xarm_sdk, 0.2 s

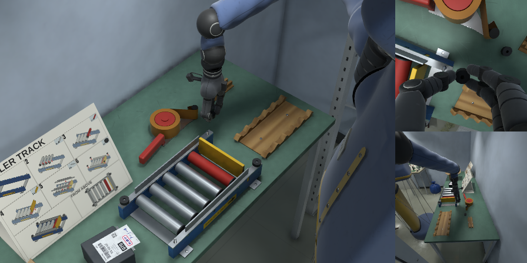R 524 -580 127, 0 -2 -100, -16 -99 2, 18, tips 0 -21 176, 15 20 177, -15 21 178. Base. Camera 296 779 1460, 14 -68 -72, -98 -20 1
arm.set_servo_cartesian([524.0, -579.9, 127.1, 179.1, -0.3, -9.1])
arm.set_gripper_position(103)
arm.move_thumb(0.0, -20.9, 175.5)
arm.move_index(15.2, 19.5, 177.5)
arm.move_middle(-15.2, 20.5, 177.5)
base.move(0.0, 0.0, 0.0)

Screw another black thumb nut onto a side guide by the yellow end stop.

arm.set_servo_cartesian([515.9, -544.3, 123.8, 179.6, -0.1, -7.7])
arm.set_gripper_position(22)
arm.move_thumb(0.0, -8.3, 170.6)
arm.move_index(15.2, 10.7, 174.6)
arm.move_middle(-15.2, 9.9, 173.8)
